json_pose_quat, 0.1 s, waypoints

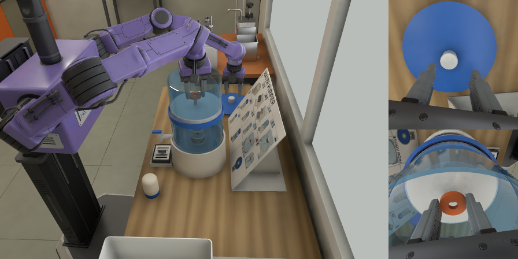R 487 43 316, -5 16 -99, -96 -29 0, 40. L 614 423 80, 0 0 -100, 98 -22 0, 53. Base. Camera 611 -788 850, -12 76 -63, 99 12 -5
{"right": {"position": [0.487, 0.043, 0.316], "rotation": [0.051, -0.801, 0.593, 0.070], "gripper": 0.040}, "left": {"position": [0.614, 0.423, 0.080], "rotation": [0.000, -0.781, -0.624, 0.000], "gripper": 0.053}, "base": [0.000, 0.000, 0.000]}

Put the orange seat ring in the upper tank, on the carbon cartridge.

{"right": {"position": [0.487, 0.054, 0.315], "rotation": [0.053, -0.805, 0.586, 0.071], "gripper": 0.030}, "left": {"position": [0.606, 0.435, 0.080], "rotation": [0.000, -0.774, -0.633, 0.001]}}
